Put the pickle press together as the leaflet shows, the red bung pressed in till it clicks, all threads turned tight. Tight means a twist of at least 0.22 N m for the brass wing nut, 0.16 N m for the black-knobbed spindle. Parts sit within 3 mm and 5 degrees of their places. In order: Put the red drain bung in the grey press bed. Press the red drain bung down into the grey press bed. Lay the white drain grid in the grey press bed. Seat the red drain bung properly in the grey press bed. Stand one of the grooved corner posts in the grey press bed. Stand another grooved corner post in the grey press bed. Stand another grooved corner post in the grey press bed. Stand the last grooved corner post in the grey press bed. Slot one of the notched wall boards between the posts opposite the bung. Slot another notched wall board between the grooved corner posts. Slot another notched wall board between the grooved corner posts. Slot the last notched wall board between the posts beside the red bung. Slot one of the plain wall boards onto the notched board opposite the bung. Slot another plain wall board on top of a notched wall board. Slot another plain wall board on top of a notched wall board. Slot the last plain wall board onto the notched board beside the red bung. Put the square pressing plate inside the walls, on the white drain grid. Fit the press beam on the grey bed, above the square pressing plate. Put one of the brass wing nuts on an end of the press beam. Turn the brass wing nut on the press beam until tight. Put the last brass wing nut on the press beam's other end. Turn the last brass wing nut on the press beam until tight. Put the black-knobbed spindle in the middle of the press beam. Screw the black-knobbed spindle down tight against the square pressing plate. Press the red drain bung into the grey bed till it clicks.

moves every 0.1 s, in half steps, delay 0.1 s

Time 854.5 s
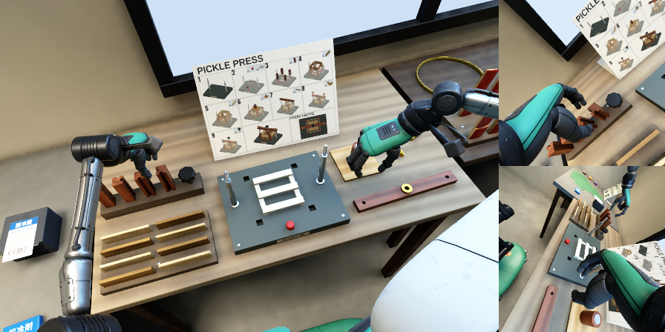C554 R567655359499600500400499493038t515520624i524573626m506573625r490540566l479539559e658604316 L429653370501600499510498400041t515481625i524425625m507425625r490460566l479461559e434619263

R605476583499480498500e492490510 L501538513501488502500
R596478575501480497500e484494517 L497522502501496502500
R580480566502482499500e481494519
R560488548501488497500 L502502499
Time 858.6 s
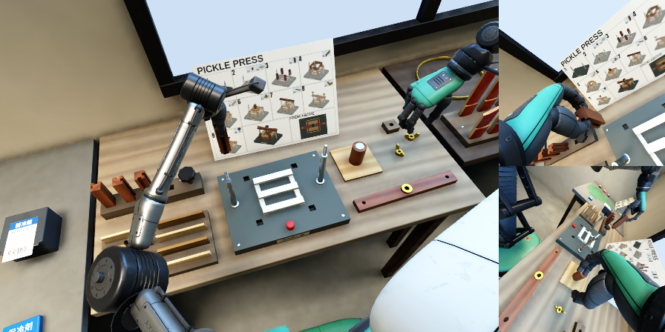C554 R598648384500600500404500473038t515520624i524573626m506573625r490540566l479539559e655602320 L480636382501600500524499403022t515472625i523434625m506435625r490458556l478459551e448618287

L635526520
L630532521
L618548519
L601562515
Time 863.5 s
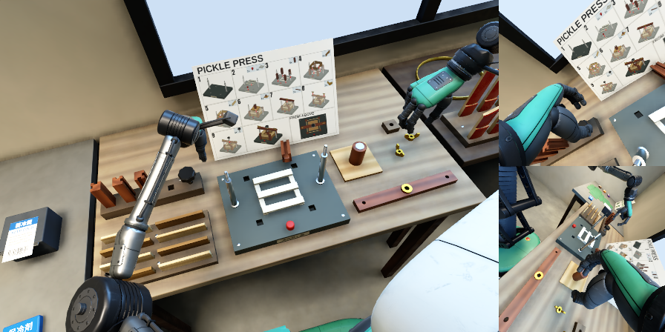C554 R598648384500600500404500473038t515520624i524573626m506573625r490540566l479539559e655601320 L458652378501600500521499402041t515481624i524425625m506425625r490460565l478461560e441622275

L369498478500498500500e471480461
L369498478500496500500e476478465
L372502475
L390512478
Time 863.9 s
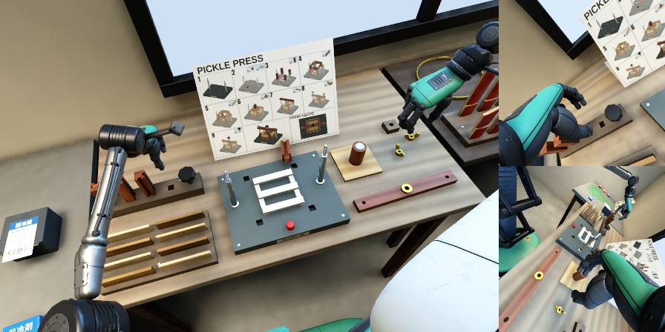C554 R598648384500600500404500473038t515520624i524573626m506573625r490540566l479539559e655602320 L431652373501600499523499403041t515481624i524425625m506425625r490460566l478461560e435618266

L414530482
L451536493501498502500
L482534497
L500522500
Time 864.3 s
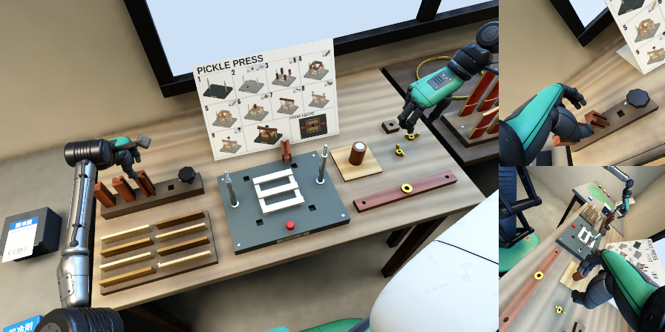C554 R598648384500600500404500473038t515520624i524573626m506573625r490540566l479539559e655601320 L416658371501600500524499403041t515481624i524425625m506425625r490460566l478461560e433618264

hold
hold
hold
hold
R480502503503502501500i500501500m500501500
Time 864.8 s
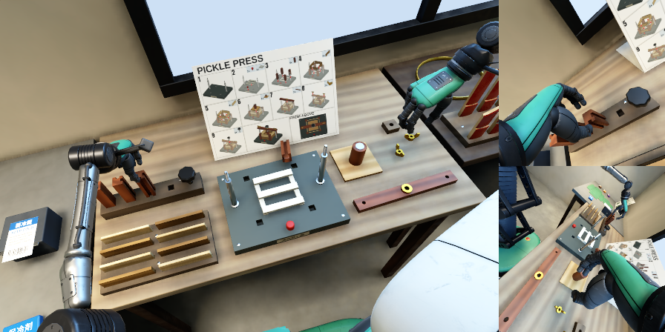C554 R598648384500600500404500473038t515520624i524573626m506573625r490540566l479539559e655601320 L416660371501600500524500403041t515481624i524425625m506425625r490460566l478461560e434619263

R457506506504504500500
R425512508506508499500
R400516513509510499500
R377520514513512499500
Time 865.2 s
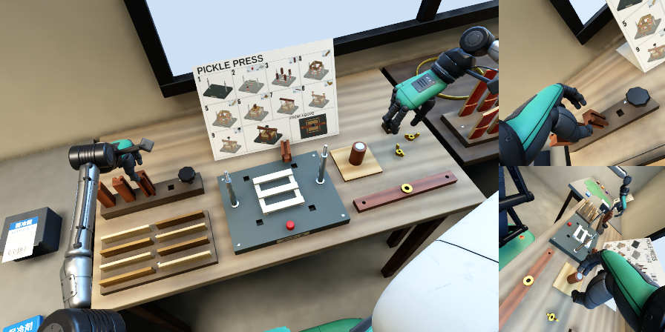C554 R587650385501600503403502477039t515520624i524574626m506574626r490540566l479539559e652602322 L416660370501600500524500403041t515481624i524425625m506425625r490460566l478461560e434619263

R366522515513512499500e443502537
R361524515515512498500e430500543
R361526518515514498500e422502541
R361530518515514498500e413506537
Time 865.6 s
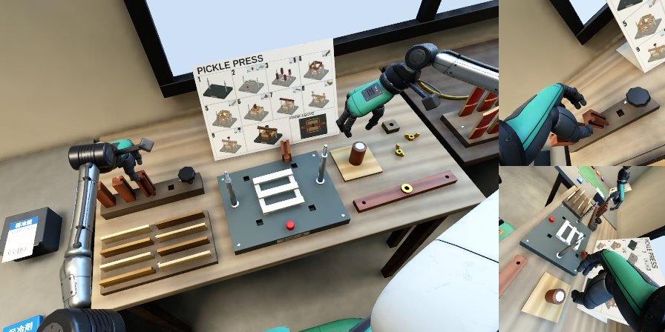C554 R560655389504599512401505485039t515520624i524574626m506574626r490540566l479539559e641603330 L416660371501600500524500403041t515481624i524425625m506425625r490460566l478461560e434618263

R361530518515514498500e403504534
R362532517515512498500e393504528
R367536516515512498500
R389546514513512499500
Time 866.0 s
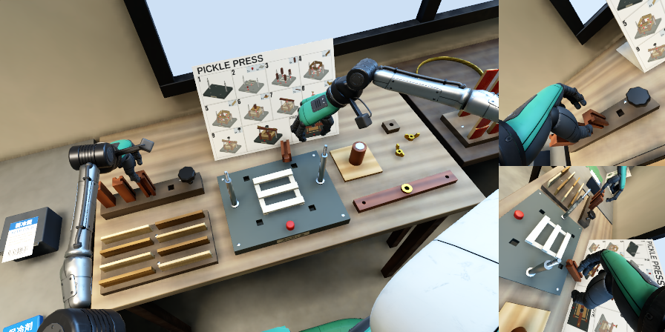C554 R532662393507598520400509495039t515520624i524574626m506574626r490540566l479539559e620604337 L416660371501600500524500403041t515481624i524425625m506425625r490460566l478461560e434619263

R419560510511508498500
R457560506506504499500
R483546503
R499526503
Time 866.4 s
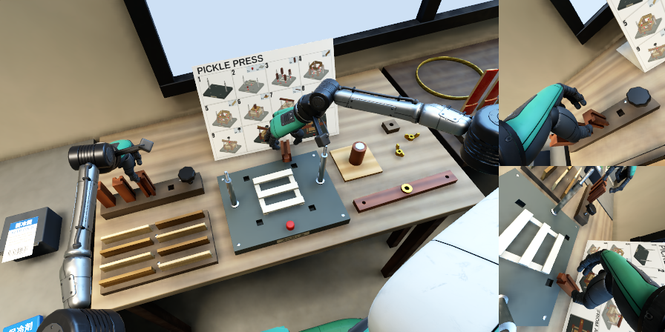C554 R517673395510596525401511500039t515520624i524574626m506574626r490540566l479539559e603609337 L416660371501600500524500403041t515481624i524425625m506425625r490460566l478461560e434619263

R501508502
hold
R502500499
hold
hold
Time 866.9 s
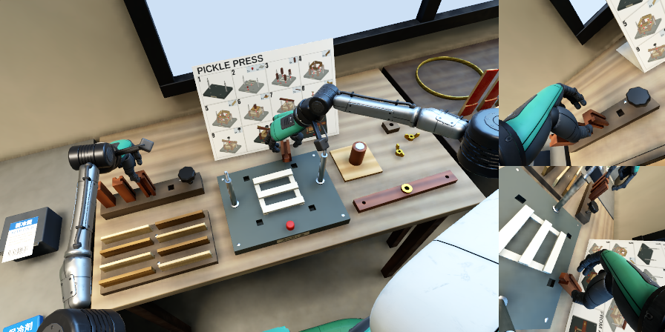C554 R517675395510596525401510500039t515520624i524574626m506574626r490540566l479539559e602611337 L416660371501600500524500403041t515481624i524425625m506425625r490460566l478461560e434619263

hold
R502510499506498501500
R503522498511494503500
R503534498510494501500
R503536501
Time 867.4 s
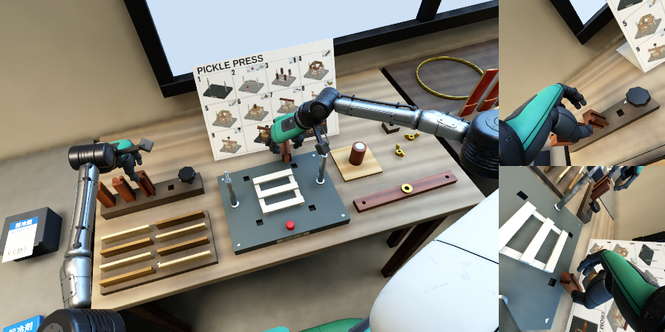C554 R517677395509595529400509499039t515520624i524574626m506574626r490540566l479539559e604612337 L416660371501600500524500403041t515481624i524425625m506425625r490460566l478461560e434619263

R500532500
R500522500e494504499
R500510500
hold
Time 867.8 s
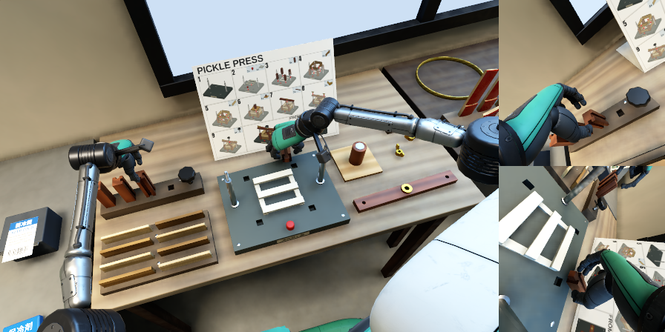C554 R518684395508595531400510498039t515520624i524574626m506574626r490540566l479539559e603615336 L416660371501600500524500403041t515481624i524425625m506425625r490460566l478461560e434619263

hold
hold
Rt500502501i500496500m500497500
Rt500504501i500494500m500495500
Rt500505500i500494500m500495500
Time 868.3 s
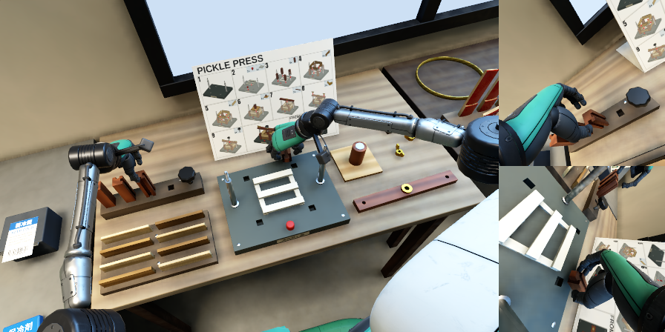C554 R518684395508595531400510498036t515521625i524572626m506572626r490540566l479539559e603614336 L416660371501600500524500403041t515481624i524425625m506425625r490460566l478461560e434619263

Rt500506500i500493500m500494500
Rt500506500i500493500m500494500
Rt500505500i500493500m500494500
Rt500503499i500497499m500498499
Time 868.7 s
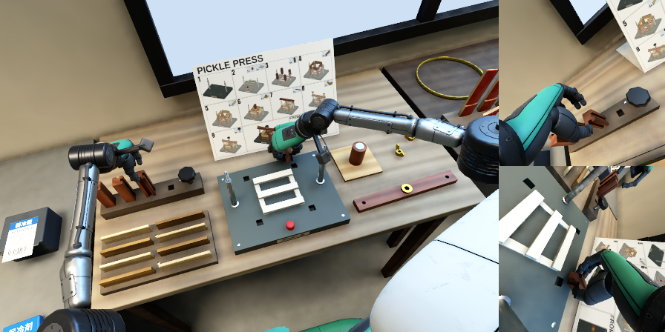C554 R518684395508595531400510498025t515526625i524564626m506566626r490540566l479539559e603614336 L416660371501600500524500403041t515481624i524425625m506425625r490460566l478461560e434619263

Rt501510497i499496498m500497498r500500498l500501499
Rt502516496i499495498m500495498r500500497l500500497
Rt502516496i499493498m499493498r500500497l501500497
R500496500t501516496i499492498m499492497r500500497l501501497
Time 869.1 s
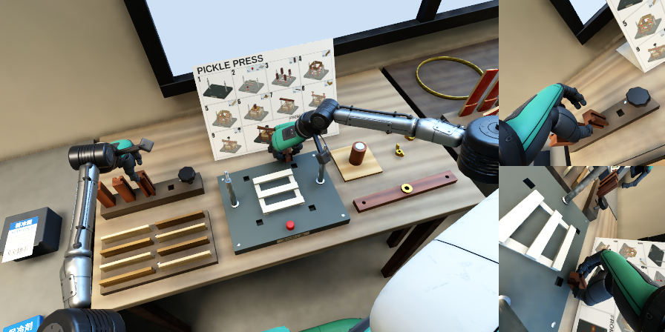C554 R518684395508595531400510498023t515527624i524563626m507566626r490540564l479539557e603614336 L416660371501600500524500403041t515481624i524425625m506425625r490460566l478461560e434619263

R500482500t501515496r500500497l501501498
R500462496501498502500r500500497l500500498
R500440481508494502500r500500497l500500498
R499432461518488503500
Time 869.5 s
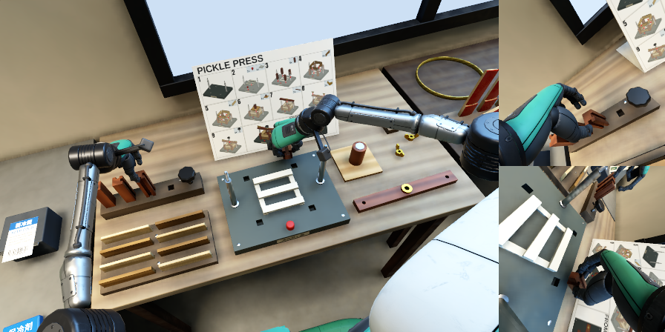C554 R517679395507595532400509497022t515527624i524563626m506566625r490540560l479540554e604613337 L416660371501600500524500403041t515481624i524425625m506425625r490460566l478461560e434619263

R497436427535476507500r500501497l500501498
R496452394548466510500
R495464374554458516500
R494468368558454521500r499501499l500501499
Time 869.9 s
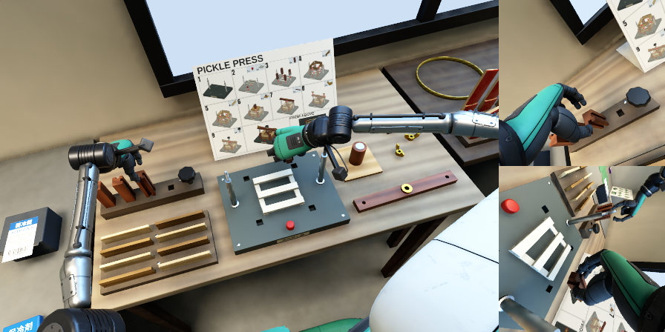C554 R516667379494582557402507481022t515527624i524563626m506566625r490541557l479541552e618606337 L416660371501600500524500403041t515481624i524425625m506425625r490460566l478461560e434619263

R494472368556454526500
R493470370554456530500
R494472377550458532500r500501499
R494476387549460533500
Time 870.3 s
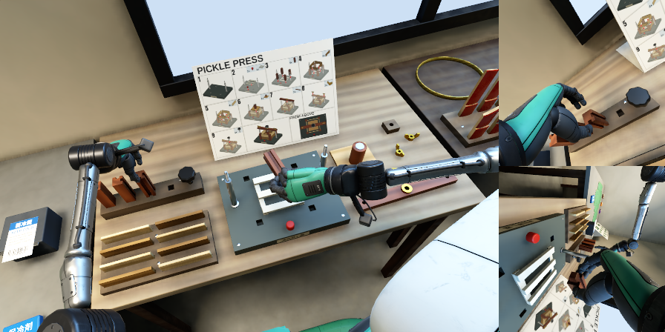C554 R514659353460551576412502452022t515527624i524563626m506566625r490542557l478542551e634616330 L416660371501600500524500403041t515481624i524425625m506425625r490460566l478461560e434619263

R495482404541466531500
R496486425530472526500
R497490450520480518500
R496494467515486512500
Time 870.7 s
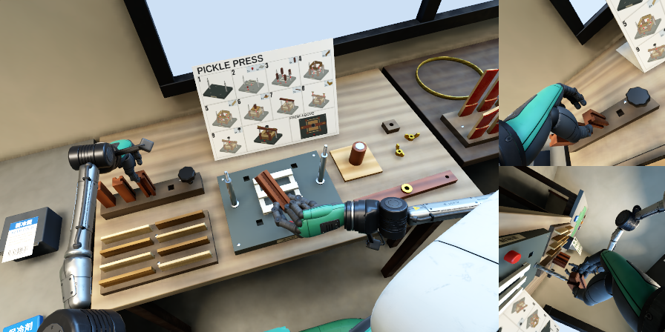C554 R512654334435521573425500434022t515527624i524563626m506566625r490542556l478542551e643631319 L416660370501600500524500403041t515481624i524425625m506425625r490460566l478461560e434619263

R498498485507494507500
R500500496502498503500
hold
hold
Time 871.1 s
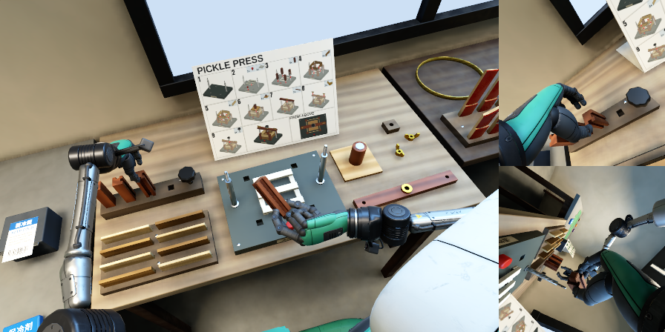C554 R511654331431515571428500431022t515527624i524563626m506566625r490542556l478542551e645635314 L416660371501600500524500403041t515481624i524425625m506425625r490460566l478461560e434619263

R500500500
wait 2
L503478498499502498500t500503500i500497500m500497500
L511456498500506496500
L534434493504514488500
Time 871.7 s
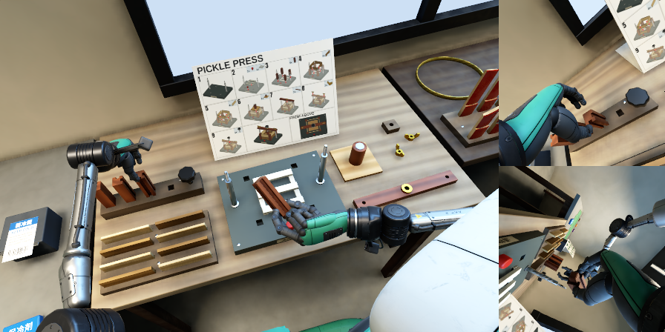C554 R511654331431515571428500431022t515527624i524563626m506566625r490542556l478542551e645635314 L416657370502600499523499403044t515482624i524424625m506423625r490460566l478461560e434618264

L560426487505524478500
L590434478502538466500
L615448474500550455500
L631460473497556450500
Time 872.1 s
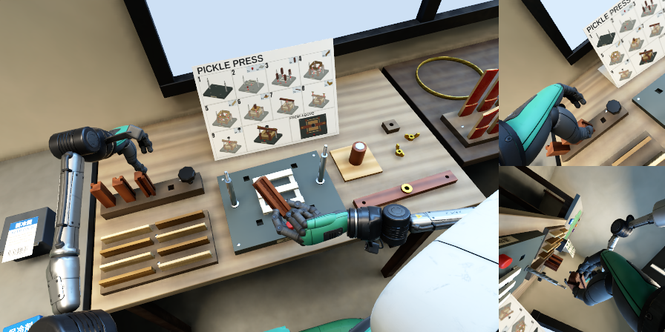C554 R511654331431515571428500431022t515527624i524563626m506566625r490542556l478542551e645635314 L431644367519598500502499400046t515484624i524423625m506422625r490460566l478461560e432616262

L634464474494558448500e516512530
L635466475486558447500
L636466477481558450500
L639470478476556454500
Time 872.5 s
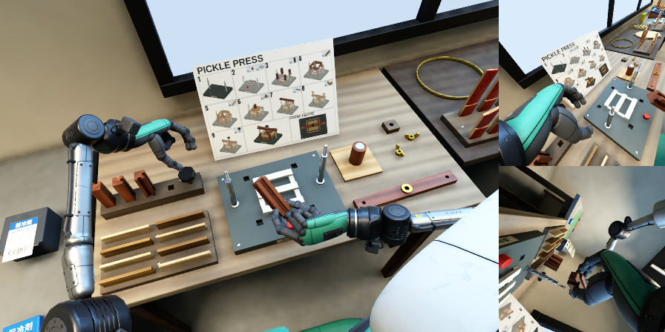C554 R511654331431515571428500431022t515527624i524563626m506566625r490542556l478542551e645635314 L459636361549585480462500407046t515484624i524422625m506422625r490460566l478461560e435618267

L636474477475554456500
L620492470476544465500
L598510465481532477500
L566522466490516487500
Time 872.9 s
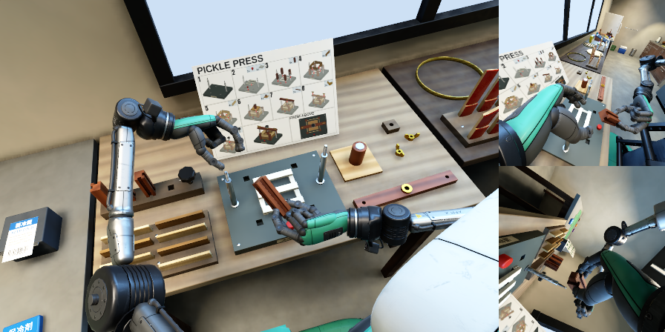C554 R511654331431515571428500431022t515527624i524563626m506566625r490542556l478542551e645635314 L485631354557565450433501426046t515484624i524422625m506422625r490460566l478461560e445623280

L540524473497506495500e497520483
L516514483
L506506494
hold
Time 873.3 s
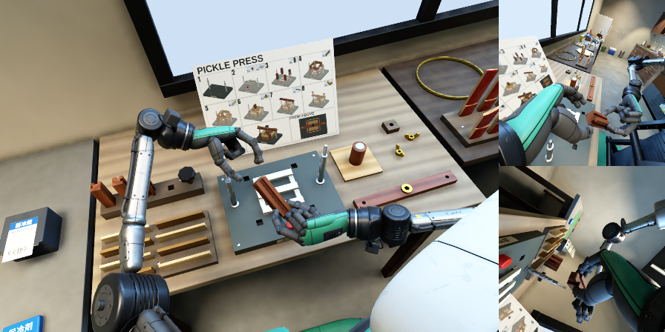C554 R511654331431515571428500431022t515527624i524563626m506566625r490542556l478542551e645635314 L493635349556562445430501429046t515484624i524422625m506422625r490460566l478461560e446627279

hold
hold
hold
L508510490
L517520482498500501500
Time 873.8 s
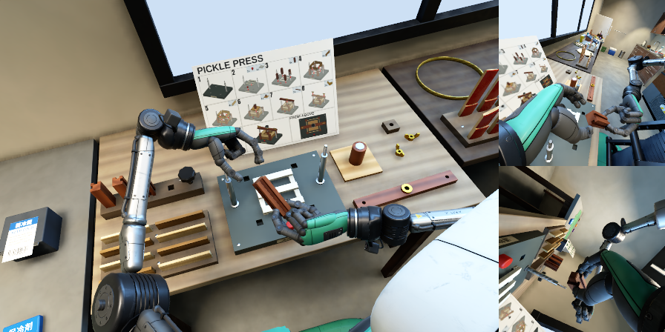C554 R511654331431515571428500431022t515527624i524563626m506566625r490542556l478542551e645635314 L493635349556562445430501429046t515484624i524422625m506422625r490460566l478461560e446627279

L523526476
Rt500515496r500501499 L522524479
L521522480
L517516482
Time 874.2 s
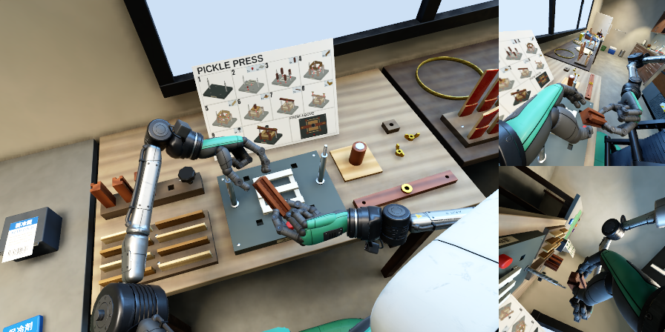C554 R511654331431515571428500431022t515527624i524563626m506566625r490542556l478542551e645635314 L497640345556561444430500429046t515484624i524422625m506422625r490460566l478461560e445630275

L510510489
hold
hold
hold
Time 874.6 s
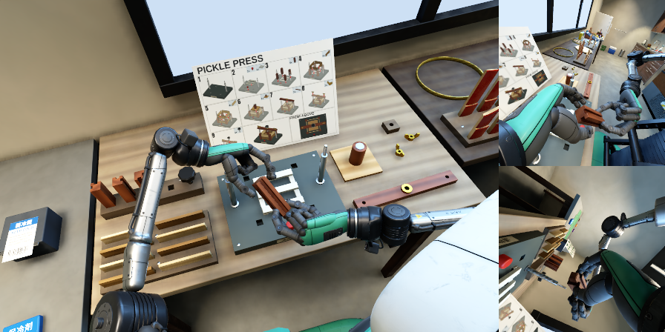C554 R511654331431515571428500431022t514527624i524563626m506566625r490543556l478542551e645635314 L499642343556561445430500429046t515484624i524422625m506422625r490460566l478461560e444632272

Lt500494500i500505500m500504500
hold
Lt500494500i500505500m500504500
Lt500495500i500504500m500504500
Lt500496500i500504500m500504500
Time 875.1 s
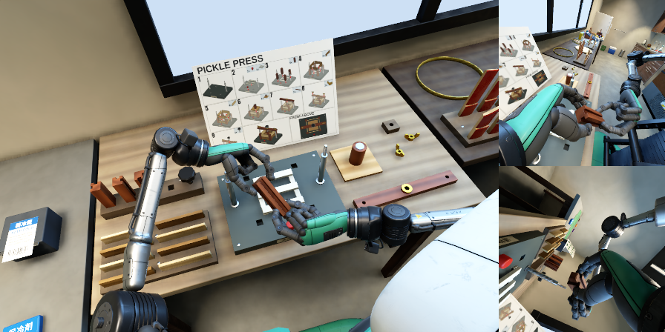C554 R511654331431515571428500431022t514527624i524563626m506566625r490543556l478542551e645635314 L499642343556561445430500429036t515478624i524427625m506426625r490460566l478461560e444632272

Lt500496500i500504500m500504500
Lt500496500i500505500m500504500
Lt500495500i500504500m500504500
Lt500495500i500502500m500504500
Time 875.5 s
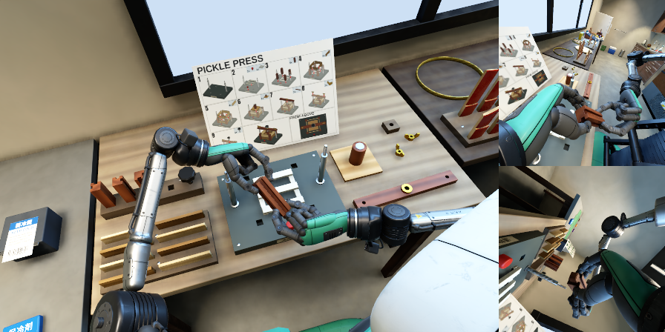C554 R511654331431515571428500431022t514527624i524563626m506566625r490543556l478542551e645635314 L499642343556561445430500429026t515473625i524433625m506431625r490460566l478461560e444632272

Lt500500499i500499500m500501501
Lt501495498i500503499m500501499
Lt501491498i499505499m500503499r500500497l501500498
Lt501489498i499506499m500504498
Lr500500497l501500497
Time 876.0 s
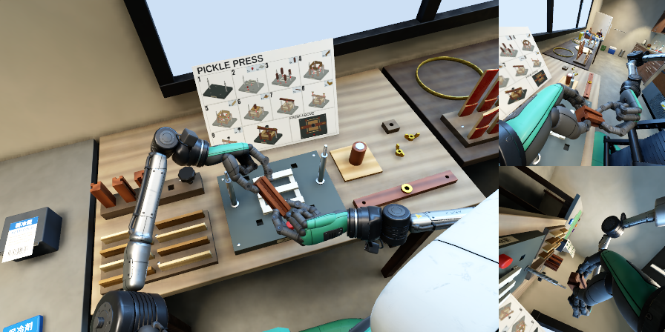C554 R511654331431515571428500431022t514527624i524563626m506566625r490543556l478542551e645635314 L499642343556561445430500429023t515471624i524434625m506433625r490460564l479461559e444632272

Li499506498m500505498r500500497
Lr500500497l501500498
Lr500500497l500500498
hold
